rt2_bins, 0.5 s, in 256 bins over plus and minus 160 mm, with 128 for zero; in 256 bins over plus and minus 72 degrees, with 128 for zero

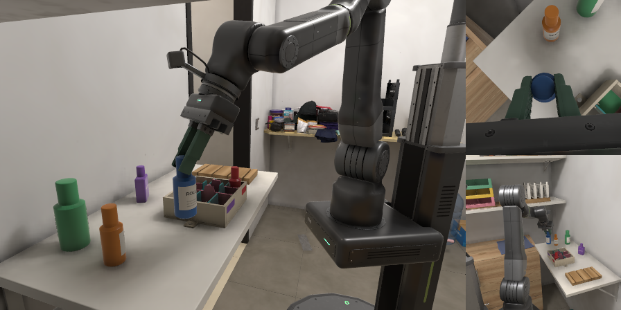R 550 264 157, 46 20 -87, 40 -92 0, 24. Camera 517 708 284, -11 -96 -25, -99 11 0

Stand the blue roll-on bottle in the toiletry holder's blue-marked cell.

0 115 35 142 127 128 119 254
